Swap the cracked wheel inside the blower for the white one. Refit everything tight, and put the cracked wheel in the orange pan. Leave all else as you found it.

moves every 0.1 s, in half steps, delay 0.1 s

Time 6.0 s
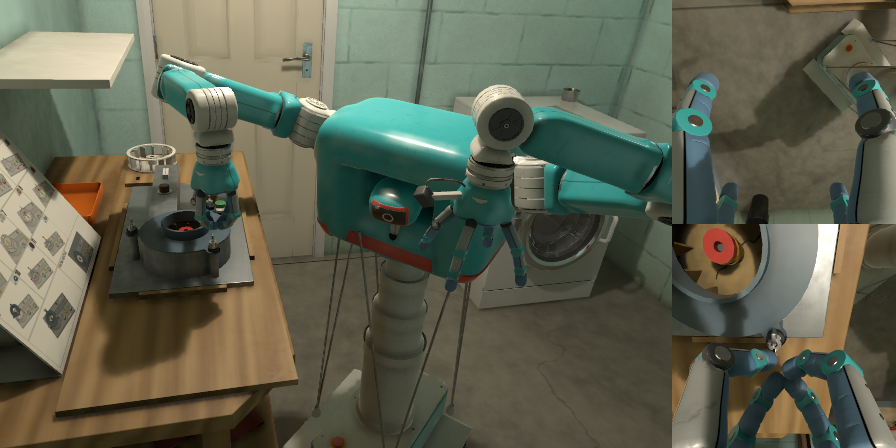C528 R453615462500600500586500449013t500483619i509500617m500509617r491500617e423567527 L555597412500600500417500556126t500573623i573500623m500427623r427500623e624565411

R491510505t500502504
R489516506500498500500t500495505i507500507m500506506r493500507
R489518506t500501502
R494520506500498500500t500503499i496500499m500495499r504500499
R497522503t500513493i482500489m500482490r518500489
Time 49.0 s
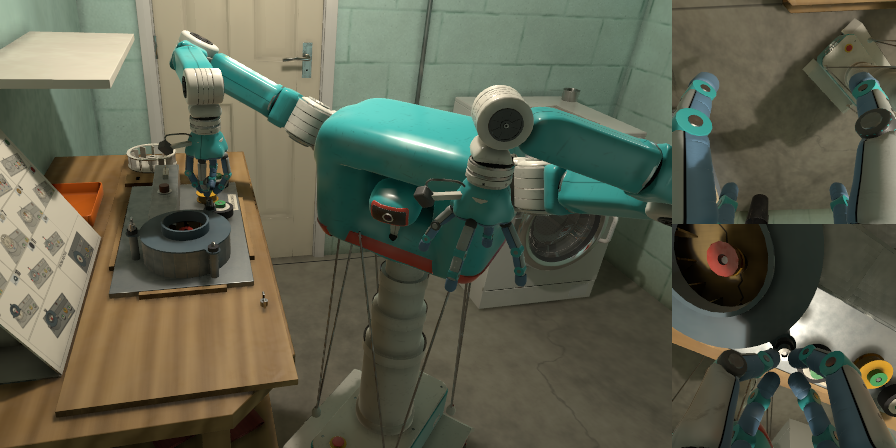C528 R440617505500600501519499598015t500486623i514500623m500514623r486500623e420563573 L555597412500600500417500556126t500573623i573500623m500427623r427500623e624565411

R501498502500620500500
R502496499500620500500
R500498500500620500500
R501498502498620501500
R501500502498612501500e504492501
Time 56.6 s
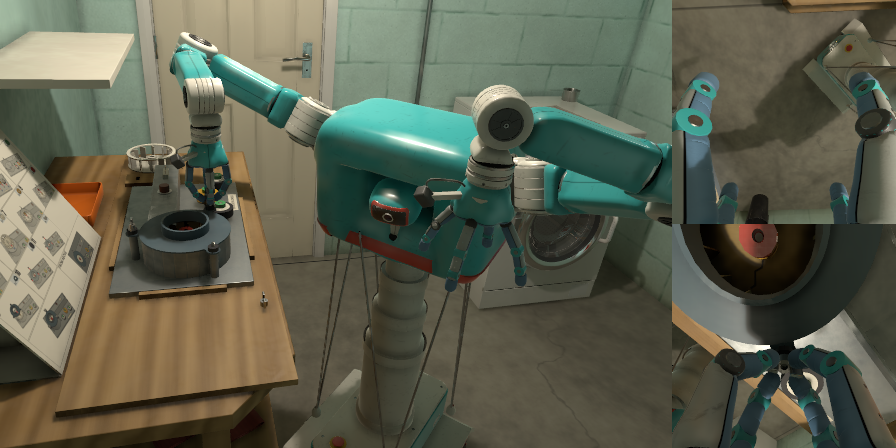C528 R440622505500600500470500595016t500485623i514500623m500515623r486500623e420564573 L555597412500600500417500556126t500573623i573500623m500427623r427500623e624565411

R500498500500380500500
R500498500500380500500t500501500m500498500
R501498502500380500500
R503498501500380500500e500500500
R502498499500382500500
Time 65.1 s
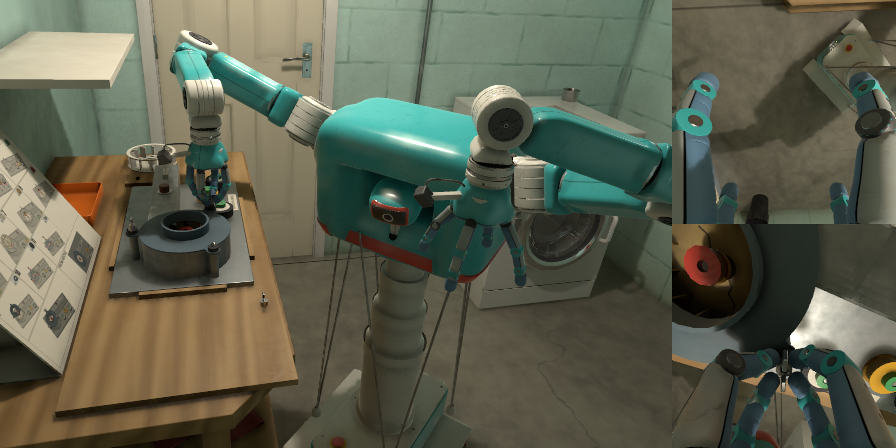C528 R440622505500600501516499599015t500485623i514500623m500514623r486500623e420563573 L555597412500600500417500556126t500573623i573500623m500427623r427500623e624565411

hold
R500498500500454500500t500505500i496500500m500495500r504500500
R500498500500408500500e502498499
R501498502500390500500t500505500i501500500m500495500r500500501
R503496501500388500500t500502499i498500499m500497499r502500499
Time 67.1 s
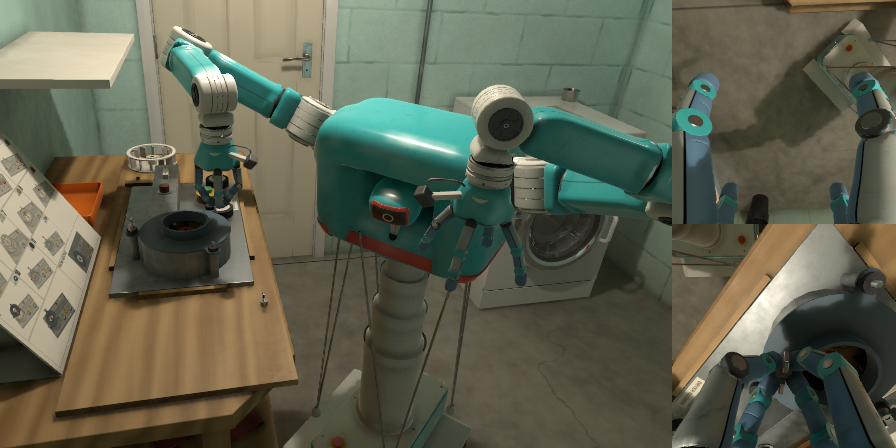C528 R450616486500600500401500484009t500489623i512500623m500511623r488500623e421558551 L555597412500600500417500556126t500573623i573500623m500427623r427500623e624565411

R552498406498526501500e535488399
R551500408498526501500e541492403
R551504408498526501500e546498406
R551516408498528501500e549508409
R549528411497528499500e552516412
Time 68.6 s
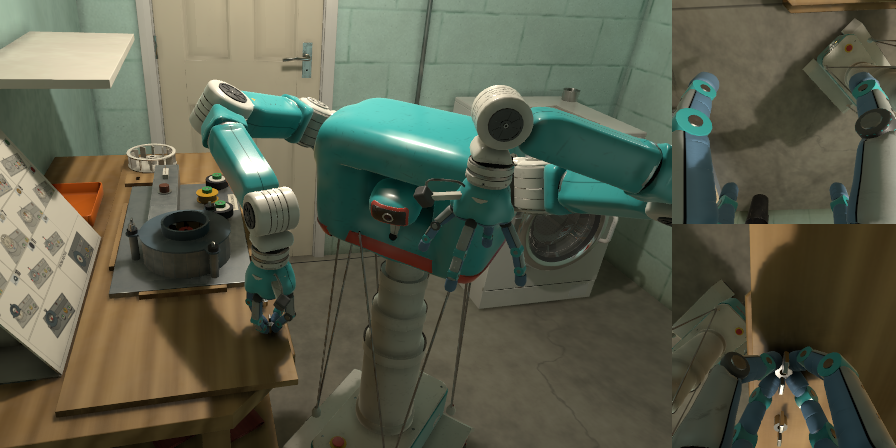C528 R480643429500600500411500547009t500489623i511500623m500511623r488500623e452572492 L555597412500600500417500556126t500573623i573500623m500427623r427500623e624565411

hold
Rt500504498i495499498m500494497r505499498
Rt500501499i498500499m500498499r502500499
Rt500499500i501500500m500501500r499500500
Rt500498500i502500500m500502500r498500500
Rt500496500i504500500m500504500r497500500
Rt500495500i505500500m500505500r495500500
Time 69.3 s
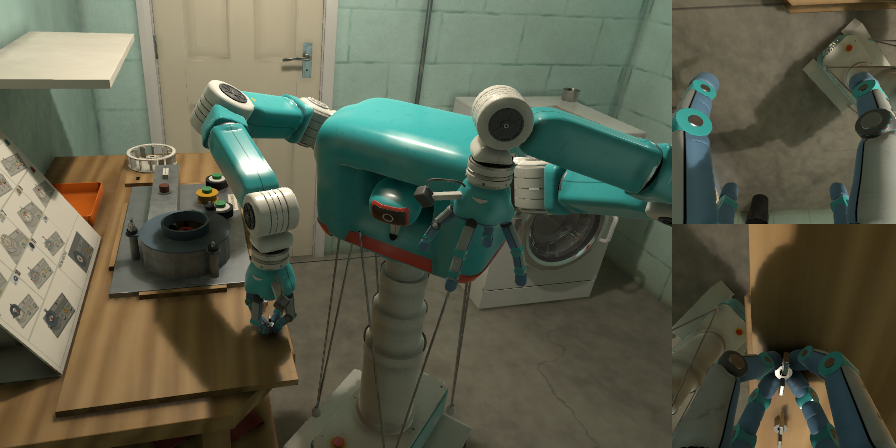C528 R480644429500600500412500547011t500488622i513500623m500512623r487500622e452572492 L555597412500600500417500556126t500573623i573500623m500427623r427500623e624565411

Rt500487501i512500501m500513501r488500501
Rt500486501i514500501m500515501r485500501
Rt500485501i514500501m500515501r485500501
Rt500489501i512500501m500512501r487500501
Ri509500501m500509501
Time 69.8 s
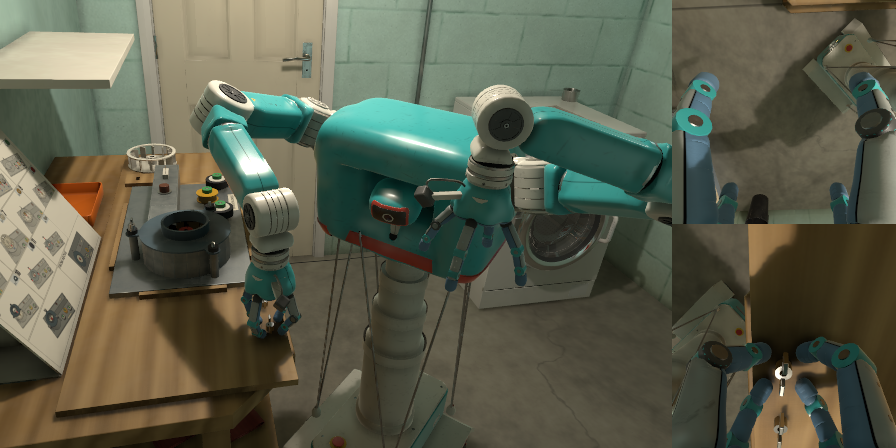C528 R480644429500600500412500547036t500475622i524500622m500524622r475500622e452572492 L555597412500600500417500556126t500573623i573500623m500427623r427500623e624565411

Rt500497501i502500501m500502501r498500501
R499498504t500504500i493500499m500493499r507500499
R495474506500504500500t500506499i490500498m500490498r509500498
R488446510500516500500r509500498
R469424522500552500500t500504499i494500498m500494498e487446531
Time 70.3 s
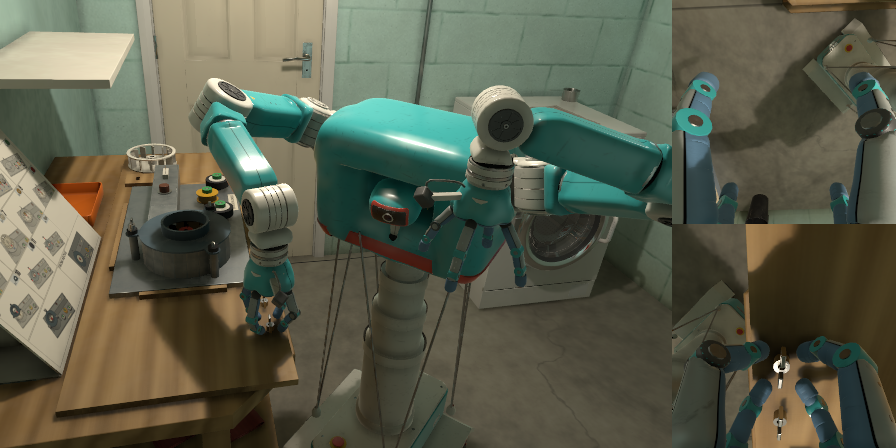C528 R479640429500600500413500549032t500476622i522500622m500522621r478500621e451571493 L555598412500600501417500556126t500573623i573500623m500427623r427500623e624565411

R450418535500588500500t500503499i496500499m500496499r504500499e479434546
R434424544500606500500t500498501i503500502m500503502r497500502
R425434549500610500500t500501500i499500500m500499500r501500500
R419442551500612500500t500498502i503500502m500503502r497500502
R418450553500612500500i505500502m500505502r497500502
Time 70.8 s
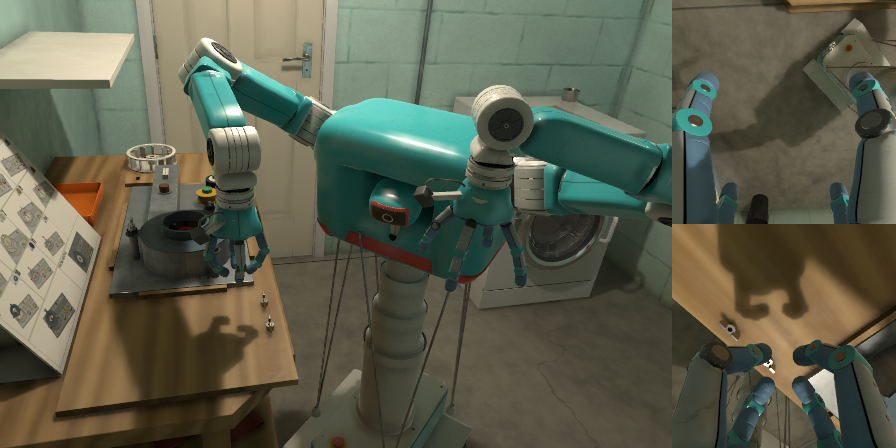C528 R465623438500600500471500596028t500477622i519500622m500519621r480500621e445556506 L555597412500600501417500556126t500573623i573500623m500427623r427500623e624566411

R413466557500610500500i505500502m500505502r496500502e472464565
R410480560501610502500
R410490560501610502500
R408496561498612501500
R407496559498610501500
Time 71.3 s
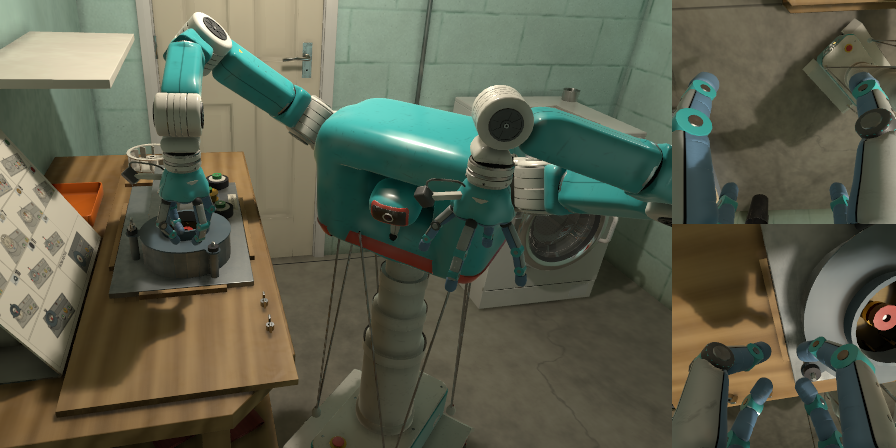C528 R439616455500600500575500566034t500476623i523500623m500523623r477500623e437548524 L555597412500600501417500556126t500573623i573500623m500427623r427500623e624565411

R407496559500610500500
R410496560500610500500e465516555
R411498557501606502500e461528554
R423502549501592502500e470526543
R442504537500572500500
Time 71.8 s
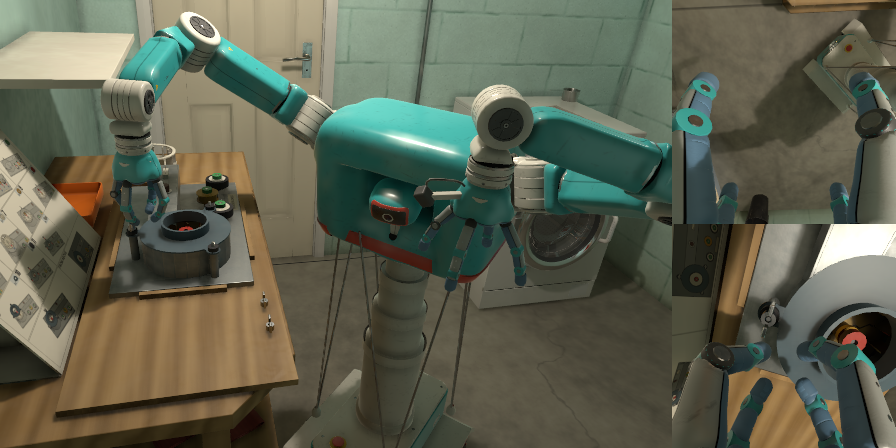C528 R415616471500600500596500471034t500476623i523500623m500523623r476500623e428550540 L555597413500600500417500556126t500573623i573500623m500427623r427500623e624565411

R471502522500540500500
R490500509
R501498502501502502500
hold
hold
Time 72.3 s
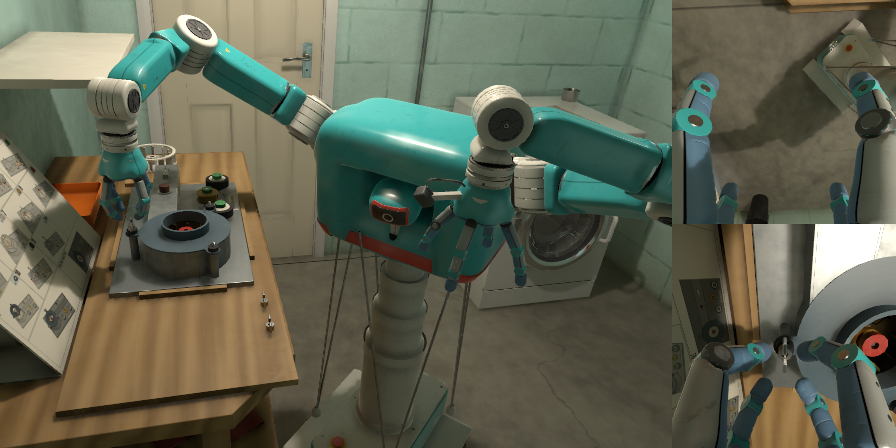C528 R409617475500600501585501448034t500476623i523500623m500523623r476500623e426552544 L555597412500600500417500556126t500573623i573500623m500427623r427500623e624565411

R501508502497494499500t500504500i496500500m500496500r504500500
R503518501497490499500t500505500i495500500m500495500r505500500
R503522501t500505500i495500500m500495500r505500500
R502520499500490500500t500505500i494500500m500495500r505500500
R503512501500452500500t500505500i495500500m500495500r505500500
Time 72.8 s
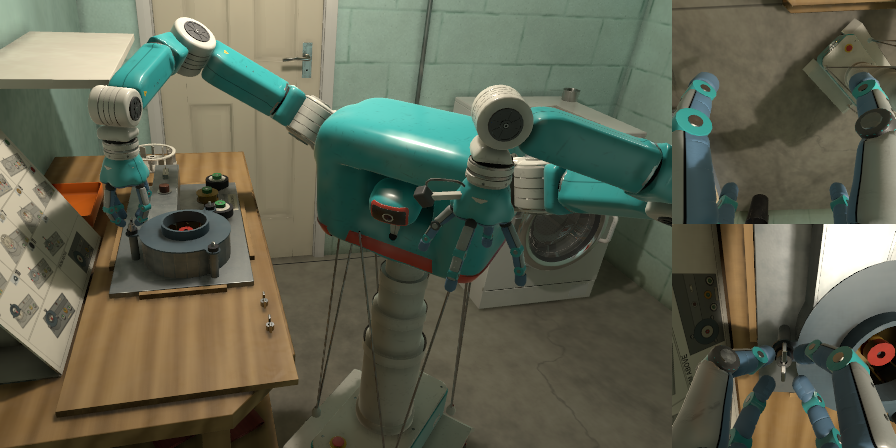C528 R409620475500600500587500452026t500481623i520500623m500520623r480500623e425553544 L555597412500600500417500556126t500573623i573500623m500427623r427500623e624565411

R501502502500408500500t500502499i496500499m500496499r503500499
R501496502500388500500t500506497i491500496m500491496r509500496
R501496502501384502500t500506497i491500496m500491496r510500496e492512502
R501496502501384502500
R503496501500384500500
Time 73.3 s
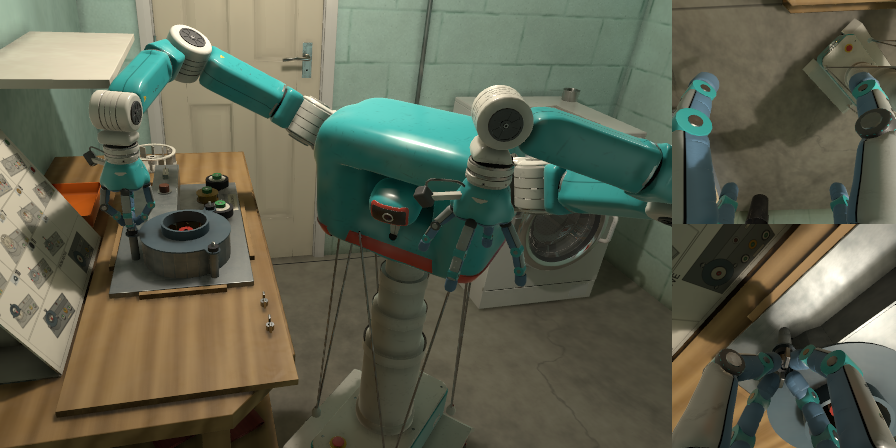C528 R409622475500600500593500538008t500489621i513500622m500510620r487500622e423557545 L555597412500600500417500556126t500573623i573500623m500427623r427500623e624565411

R502498499500384500500t500501500
R502496499500384500500e496508501
R502496499500384500500t500499501i496500499m500499500r503500499
R502496499501382502500i497500499m500500501r502500499
R502498499501384502500i496500498m500499499r503500498
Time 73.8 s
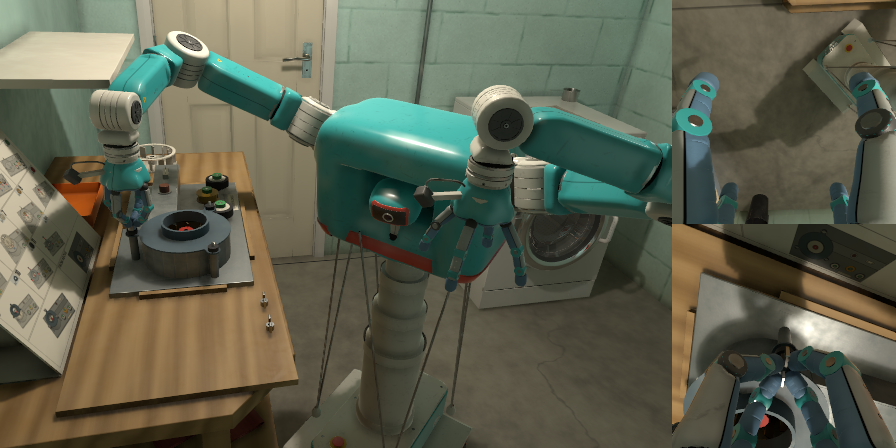C528 R409622475500600500510500599007t500490621i512500622m500510621r488500622e421560546 L555597412500600500417500556126t500573623i573500623m500427623r427500623e624565411

R502498499500384500500m500498499e496508501
R502498499500384500500t500496502i503500501m500505502r497500502
R503496501500382500500m500506503
R503496501500382500500i504500502m500507503r496500502
R503498501500384500500m500502502r497500502
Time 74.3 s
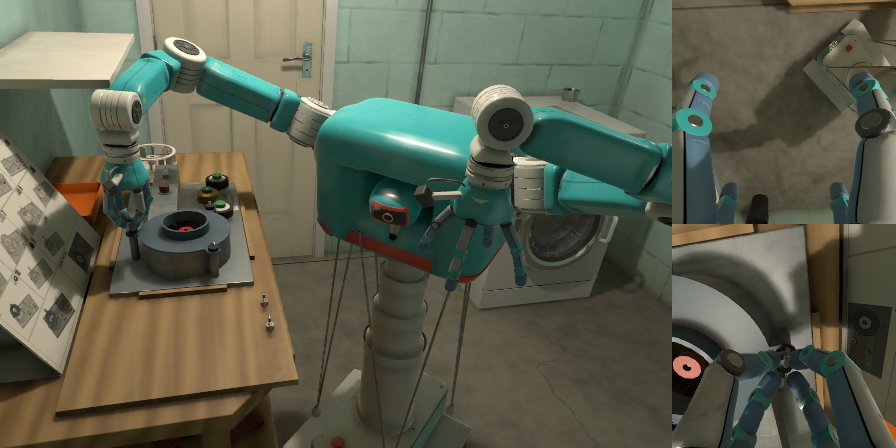C528 R409622475500600499416500555014t500486623i514500623m500514623r486500623e419563546 L555597412500600500417500556126t500573623i573500623m500427623r427500623e624565411

R503498501501384502500m500500501r498500501e497506499
R503498501501382502500m500499500
R503498501503384501500m500499499r501500500
R501498502502384499500m500499499
R501494502500384500500i499500500r502500499e498504501
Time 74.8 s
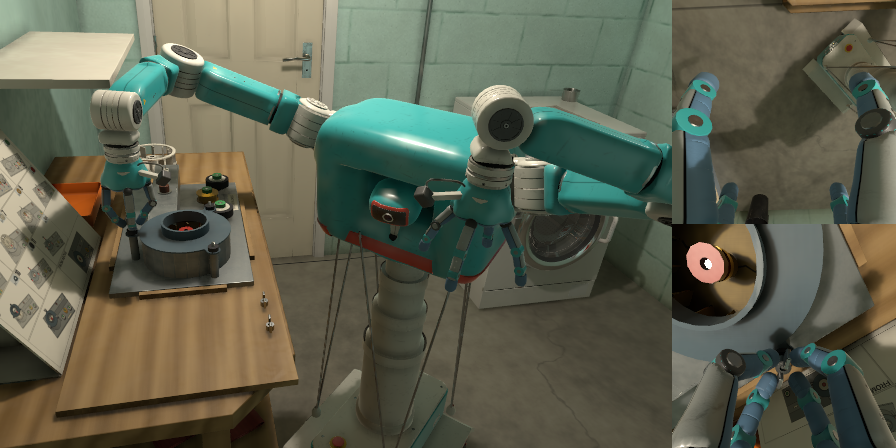C528 R409622475500600500408500461016t500485623i516500624m500515624r484500624e418566546 L555597412500600500417500556126t500573623i573500623m500427623r427500623e624565411

R501490502500392500500
R502476499500432500500
R500468500500484500500i498500500r503500498
R501474502500546500500
R503490501500594500500i499500499
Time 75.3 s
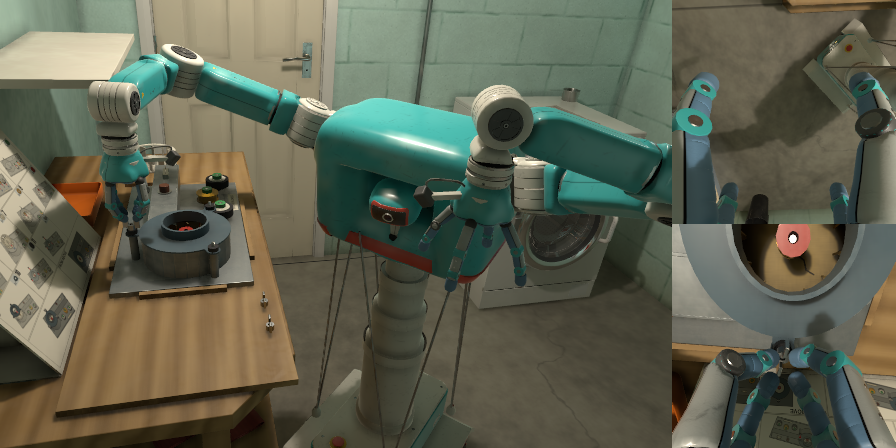C528 R409618475501600500456500410015t500485623i515500624m500514623r485500624e418566546 L555597412500600500417500556126t500573623i573500623m500427623r427500623e624565411

R501498502500616500500r500500501
R501498502500620500500e506486500
R501496502498620501500r499500501
R501496502498620501500
R501498502499618498500
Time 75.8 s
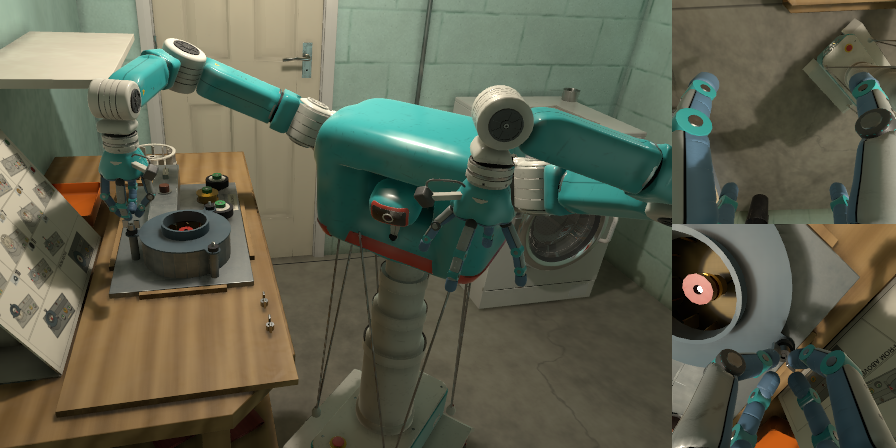C528 R409617475500600500400500501015t500485623i514500623m500514623r486500624e419564546 L555598412500600501417500556126t500573623i573500623m500427623r427500623e624566411

R501498502499618498500e506486498
R502496499500620500500
R503496501500622500500
R501498502500620500500
R499498503498620501500e508484499
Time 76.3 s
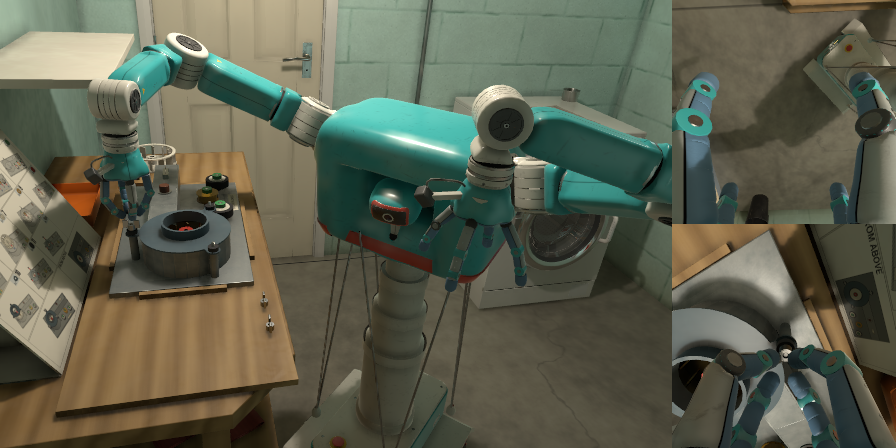C528 R409617475500600500458500591015t500485623i514500623m500514623r485500624e420561546 L555597412500600500417500556126t500573623i573500623m500427623r427500623e624565411

R501496502498618501500
R503494501500618500500
R501498502500620500500
R501498502498622501500e508484498
R501496502498620501500
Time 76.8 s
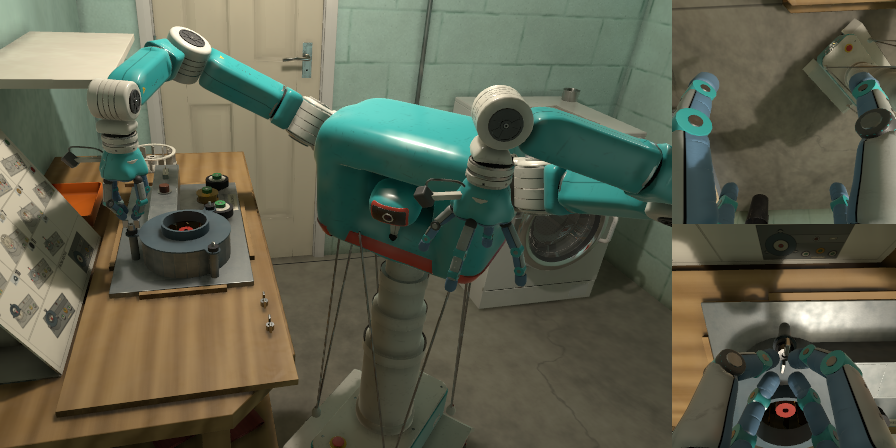C528 R409617475500600500553500585015t500485623i514500623m500514623r485500624e422558545 L555597412500600500417500556126t500573623i573500623m500427623r427500623e624565411

R501496502499618498500
R501498502499620498500e511486494
R501498502498620501500
R503496501498620501500
R501498502500612500500
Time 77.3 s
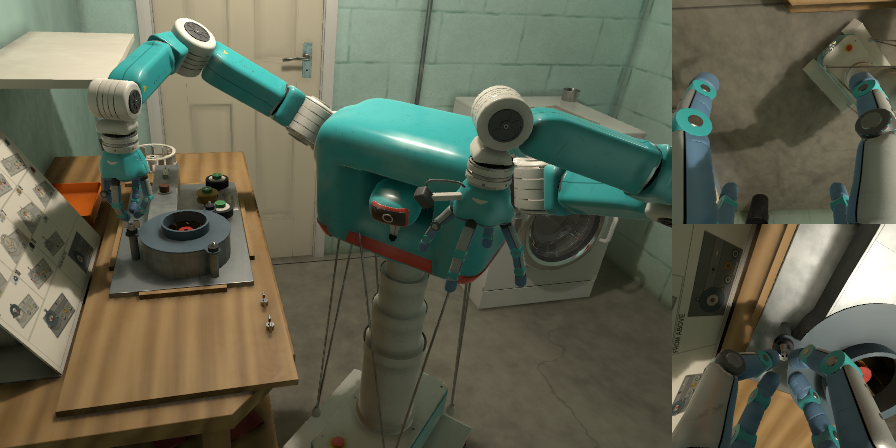C528 R409617475500600500599500488015t500485623i514500623m500514623r485500624e425553545 L555598412500600501417500556126t500573623i573500623m500427623r427500623e624566411

R501516502499570498500e495508497
R502530499500526500500
R501522502500504500500
R501506502
hold
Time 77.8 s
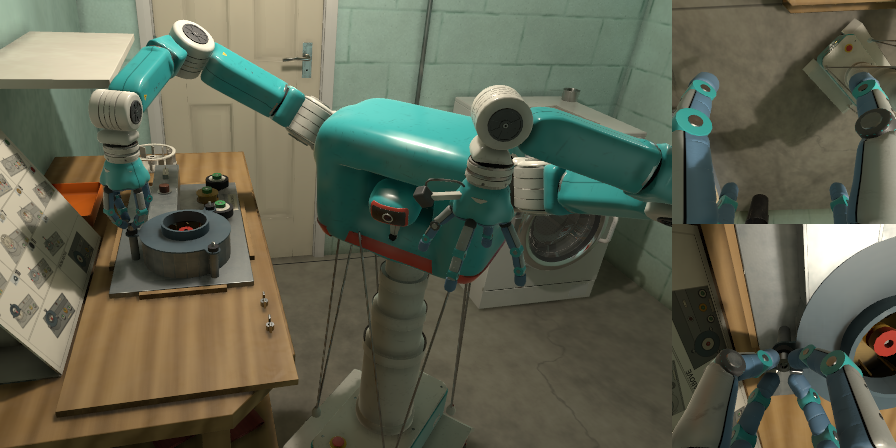C528 R409622475500600500579500439015t500485623i514500623m500514623r485500624e424554544 L555597412500600500417500556126t500573623i573500623m500427623r427500623e624566411

hold
R501496502500450500500
R501496502500400500500
R501496502500382500500
R500496500501382502500t500501500
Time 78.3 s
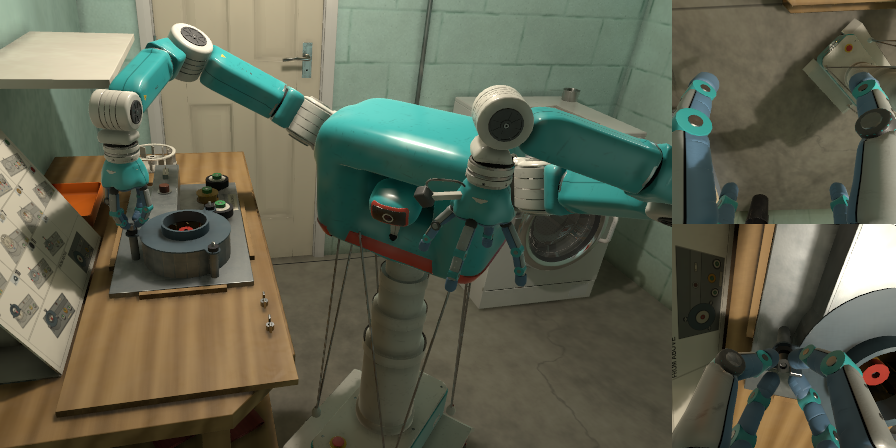C528 R409622475500600500598499482016t500485623i514500623m500515623r485500624e423556545 L555597412500600500417500556126t500573623i573500623m500427623r427500623e624566411

R502498499501380502500e494510500
R503498501500380500500
R503496501500380500500
R502498499501380502500t500501499
R502498499501378502500e496510499
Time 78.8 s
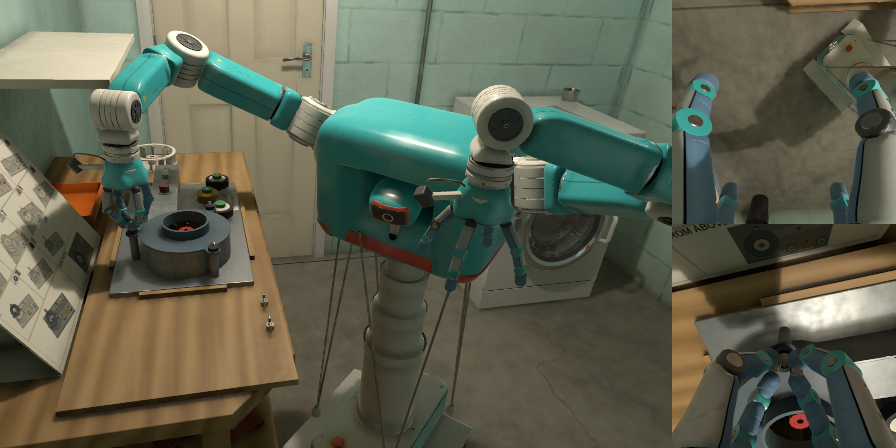C528 R409622475500600499560500580016t500485624i514500623m500515623r485500624e421560546 L555597412500600500417500556126t500573623i573500623m500427623r427500623e624565411

R503496501500378500500t500501499
R503496501500380500500m500499500
R503498501500380500500
R503498501501380502500t500501500m500498499e496508499
R501496502501380502500
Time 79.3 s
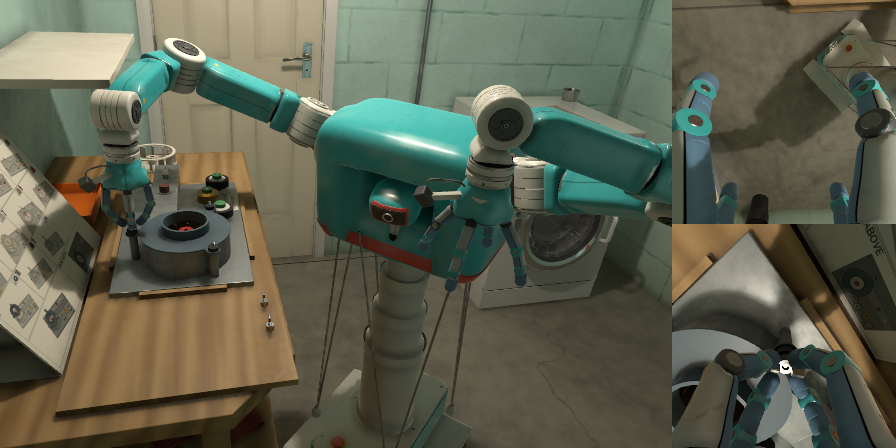C528 R409622475500600499453501588016t500486623i514500623m500515624r485500624e419564546 L555597412500600500417500556126t500573623i573500623m500427623r427500623e624565411

R501496502500380500500
R501498502502380499500m500497499
R500498500501380502500e497506499
R502496499501380502500
R503496501500380500500
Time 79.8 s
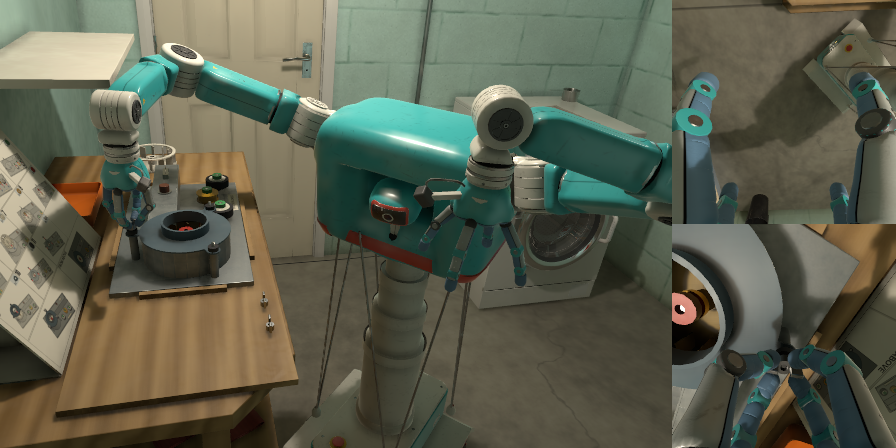C528 R409622475500600500400500496015t500486623i514500623m500515623r485500624e418566546 L555597412500600500417500556126t500573623i573500623m500427623r427500623e624565411

R502496499500380500500
R502494499500380500500t500499500e497508499
R502488499500388500500
R503476501500428500500
R503468501500482500500
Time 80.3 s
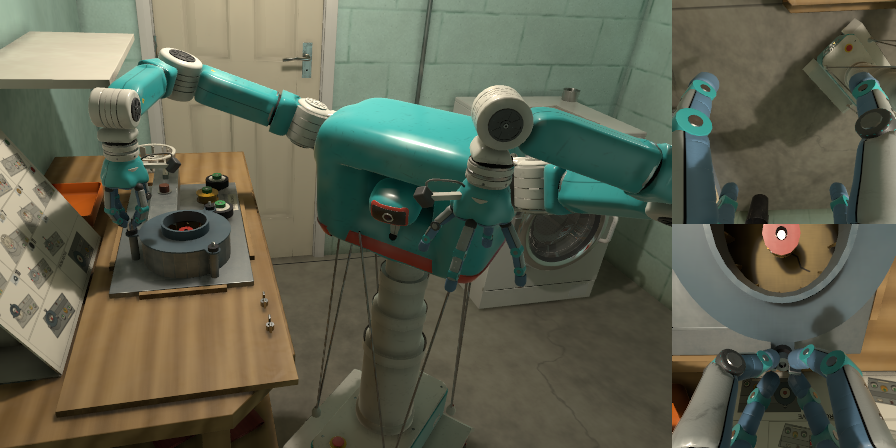C528 R409620475500600500453500412016t500485623i514500623m500514624r485500624e417568546 L555598412500600501417500556126t500573623i573500623m500427623r427500623e624565411

R503476501500546500500
R501490502500594500500m500500499e506486500
R499498503500616500500m500501500e506484500
R501496502500620500500
R503496501500620500500
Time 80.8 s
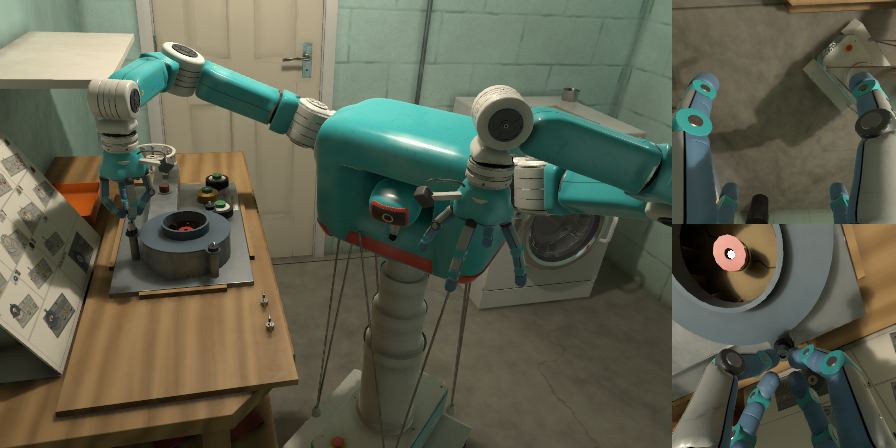C528 R409617475500600500409500458014t500485623i514500623m500513622r485500624e418565546 L555597412500600500417500556126t500573623i573500623m500427623r427500623e624565411

R501498502498620501500
R501498502498618501500e504488501
R501496502499618498500
R503496501499620498500
R501498502500620500500e506488500
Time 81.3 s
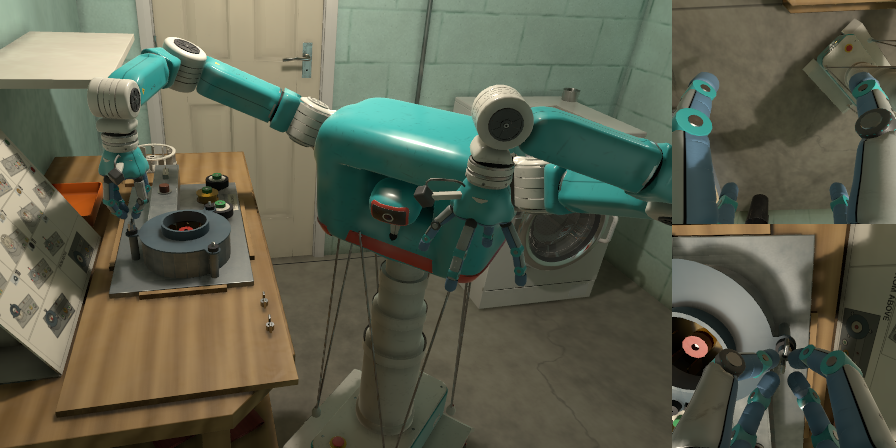C528 R409617475501600500422501563015t500485623i514500623m500514623r485500624e419563546 L555597412500600500417500556126t500573623i573500623m500427623r427500623e624565411

R501498502500620500500
R501496502498620501500
R501496502498620501500e506486500
R501498502500620500500
R503496501500620500500
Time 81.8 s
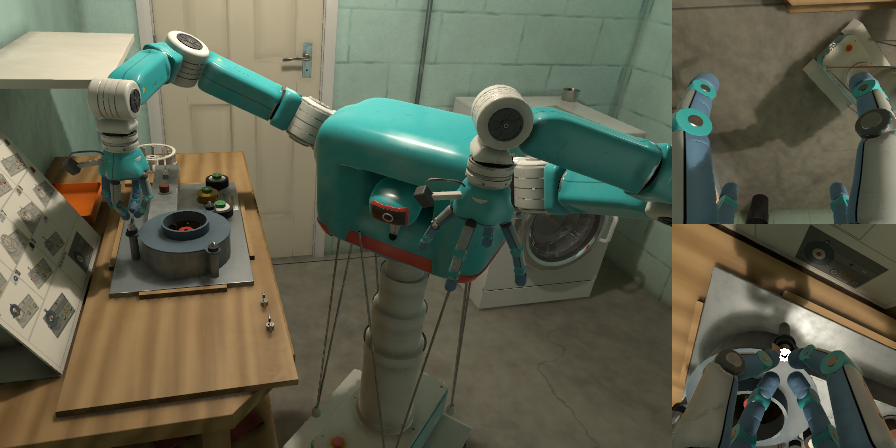C528 R409617475500600500523500597015t500485623i514500623m500514623r485500624e421560546 L555597412500600500417500556126t500573623i573500623m500427623r427500623e624565411

R501496502498620501500
R501496502498620501500e510482499
R501498502499620498500
R500496500499620498500
R501498502498620501500
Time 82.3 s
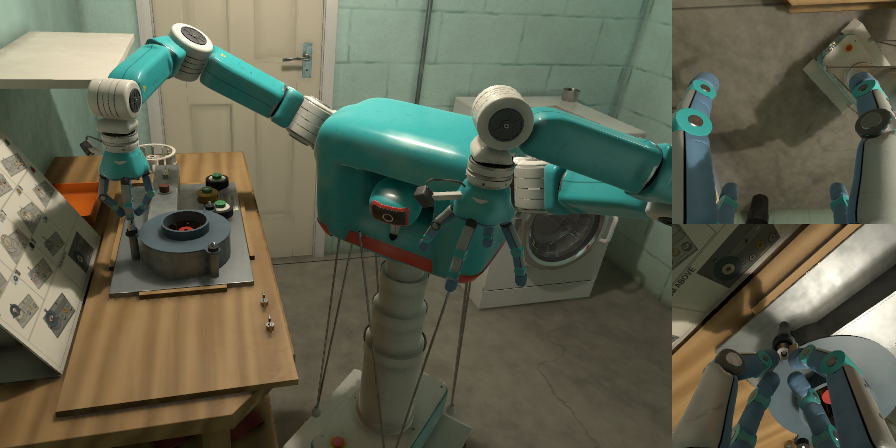C528 R409617475500600500598500522015t500485623i514500623m500514623r485500624e423556545 L555598412500600500417500556126t500573623i573500623m500427623r427500623e624565411

R501498502498620501500e511482496
R503498501500612500500
R501514502500570500500
R501530502
R501524502499504498500
